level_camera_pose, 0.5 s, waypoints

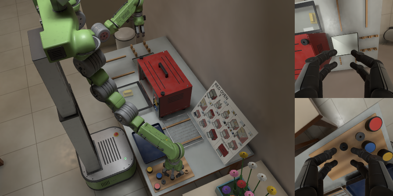R 82 1396 604, -1 100 0, -99 -1 13, 34, tips 19 -25 147, 18 25 147, -18 25 147, -18 -25 147. L -104 1103 1508, 1 100 0, -21 0 98, 34, tips 19 25 146, 18 -25 147, -18 -25 146, -18 25 146. Base. Camera 1442, -3 77 64, 100 5 0
R520849401499600500401499513034t500500500i500500500m500500500r500500500 L474776627501600500479500598034t500500500i500500500m500500500r500500500 B500500500

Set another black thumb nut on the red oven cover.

R520856401500600500401500513035r500501500 Lt500501500m500499500r500501500 B500500499
